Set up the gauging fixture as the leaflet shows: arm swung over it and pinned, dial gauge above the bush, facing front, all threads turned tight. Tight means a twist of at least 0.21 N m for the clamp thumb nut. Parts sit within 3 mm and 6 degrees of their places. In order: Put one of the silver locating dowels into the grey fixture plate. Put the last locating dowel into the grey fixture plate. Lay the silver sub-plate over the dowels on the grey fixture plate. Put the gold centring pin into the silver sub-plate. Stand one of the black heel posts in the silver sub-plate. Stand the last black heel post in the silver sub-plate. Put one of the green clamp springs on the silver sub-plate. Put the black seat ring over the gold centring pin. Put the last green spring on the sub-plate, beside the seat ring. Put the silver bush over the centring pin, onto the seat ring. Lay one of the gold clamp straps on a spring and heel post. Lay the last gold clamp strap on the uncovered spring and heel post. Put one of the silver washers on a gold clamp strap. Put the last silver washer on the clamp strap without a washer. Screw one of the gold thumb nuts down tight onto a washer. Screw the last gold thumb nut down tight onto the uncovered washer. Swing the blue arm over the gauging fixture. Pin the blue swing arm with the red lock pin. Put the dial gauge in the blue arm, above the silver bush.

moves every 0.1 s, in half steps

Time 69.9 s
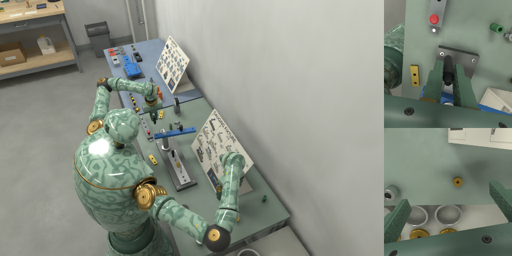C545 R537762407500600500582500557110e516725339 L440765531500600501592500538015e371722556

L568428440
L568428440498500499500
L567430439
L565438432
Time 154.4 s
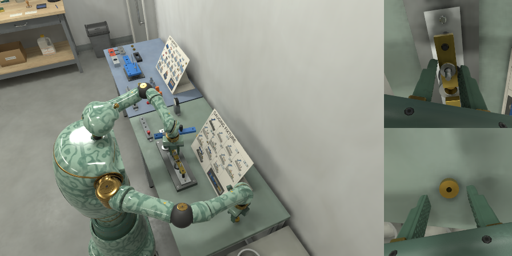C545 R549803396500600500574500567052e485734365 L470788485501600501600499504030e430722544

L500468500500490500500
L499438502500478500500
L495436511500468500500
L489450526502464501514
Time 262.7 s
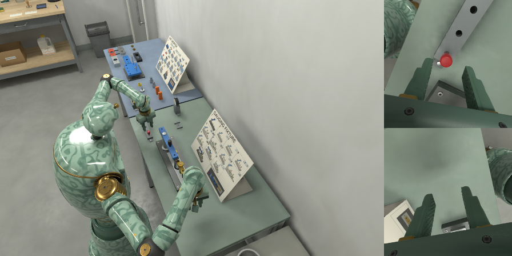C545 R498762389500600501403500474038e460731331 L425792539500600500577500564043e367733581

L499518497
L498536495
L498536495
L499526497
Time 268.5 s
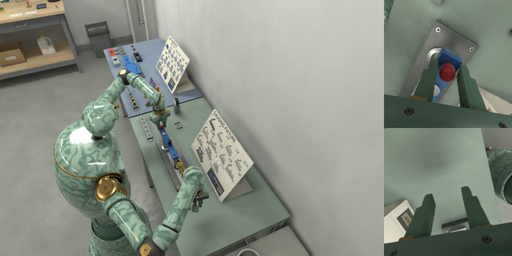C545 R498762389500600500403500474038e460731331 L450774522501600502577498564028e398719571

hold
hold
hold
L498468499500496500500
L499438502500490500500
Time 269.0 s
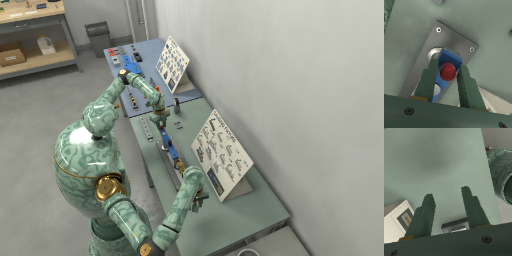C545 R498762389500600500403500474038e460731331 L450772522501600502576498565028e398717571

L501432507500478500500
L504444517500468500540
L508466541499464502540
L514484567499462502536
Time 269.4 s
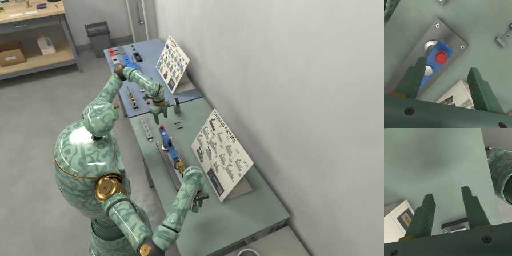C545 R498762388500600501403500474038e460731331 L451760526501600502561498579069e394710570

L520498588500464500500
L525506598500466500500
L524512600500466500500
L523512597500464500500
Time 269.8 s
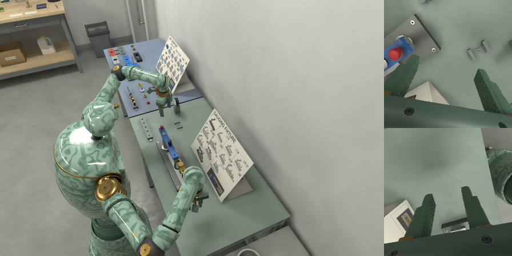C545 R498762389500600501403500474038e460731331 L455761543500600501541500591079e390713573

L521514597502462501500
L521514597503462499500
L523514597501462498500
L523514597501462498500
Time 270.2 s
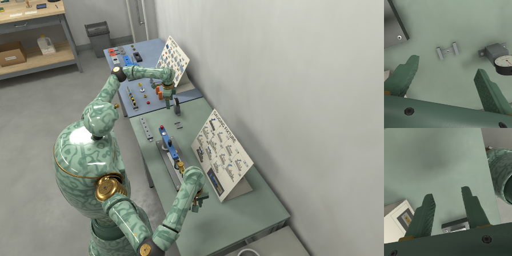C545 R498762389500600501403500474038e460731331 L460764566500600500511500599079e389716574

L525516598502464501500
L525516598502466501500
L525520598501466498500
L522524593501466498500
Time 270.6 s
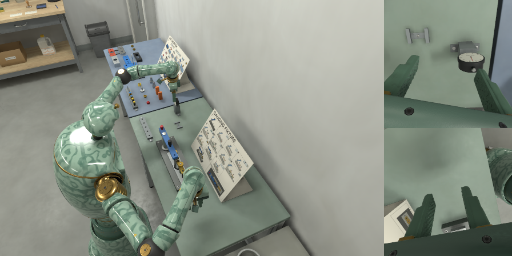C545 R498762389500600501403500474038e460731331 L465767587499600499484501599079e396719573

L517528571503464499500
L513528545503466499500
L506516522503478499500
L501506507
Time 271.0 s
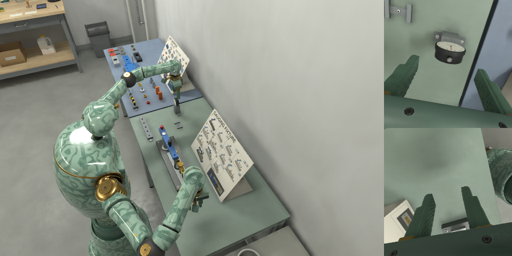C545 R498762389500600500403500474038e460731331 L468772598499600499463500593079e402722570

hold
hold
L498522499
L496542498
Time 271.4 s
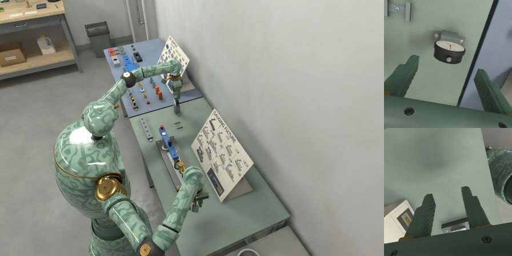C545 R498762389500600501403500474038e460731331 L468774599500600500462500593079e401723571

L496554500500498500500
L496550500
L496544498
L496536498
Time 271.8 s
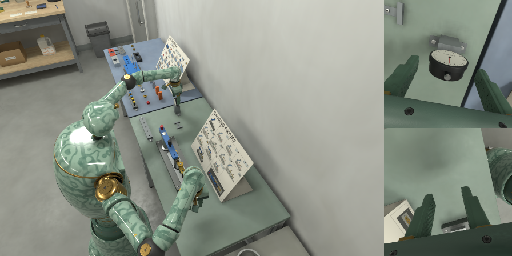C545 R498762389500600501403500474038e460731331 L467785599499600500461500592079e400728572

L498528499
L498524499e500504500
L500514500
hold
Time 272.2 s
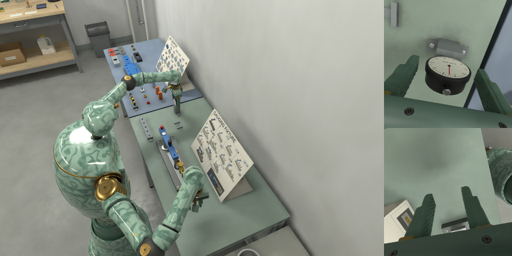C545 R498762389500600500403500474038e460730331 L467790599500600500461500592079e400730573

hold
L498498499501500498460
L498498499500500500460
L500498500500500500460
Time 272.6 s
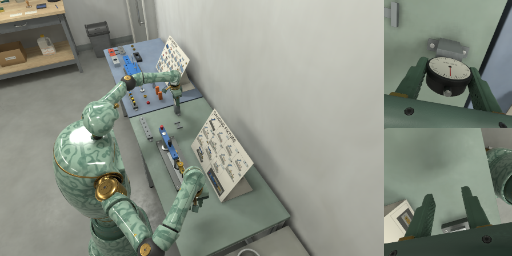C545 R498762389500600500403500474038e460731331 L467790598500600500462500592055e400730573

L500498500500500500490
L498498499500500500490
L498498499500500500490
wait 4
L500472500
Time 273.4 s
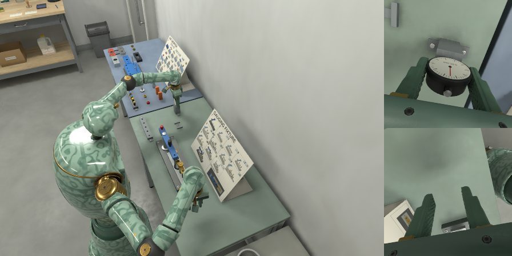C545 R498762389500600500403500474038e460731331 L467790598500600500462500592055e400730573

L500444500
L498430499
L500432496
L503436477
